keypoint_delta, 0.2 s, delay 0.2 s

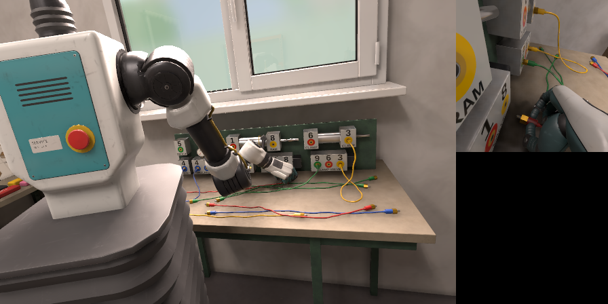R 185 479 1030, 20 89 41, 89 0 -45, 1, tips 18 34 107, 18 56 109, 6 45 62, -10 43 56, -22 42 51. Base. Camera 478, -4 29 96, 99 14 0

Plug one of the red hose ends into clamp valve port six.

R499504501493501501506501495t500494500i499507500m500500501r500500500l501499500 B500500500
